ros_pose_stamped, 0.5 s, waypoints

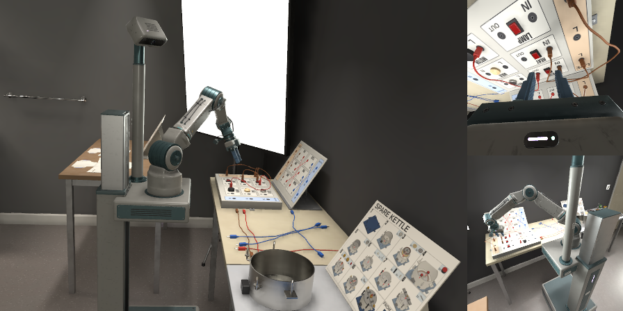R 431 510 156, 43 -16 -89, 34 94 0, 35. Base. Camera 169 -1601 683, 11 97 -23, 99 -9 7
pose: {position: {x: 0.4308, y: 0.5100, z: 0.1560}, orientation: {x: 0.169, y: 0.957, z: -0.042, w: 0.232}}
gripper: {position: 0.0350}
base: {forward: 0.0000, left: 0.0000, turn_left: 0.000}

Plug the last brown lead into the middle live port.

pose: {position: {x: 0.4136, y: 0.4160, z: 0.1588}, orientation: {x: 0.263, y: 0.963, z: 0.017, w: -0.057}}
gripper: {position: 0.0368}
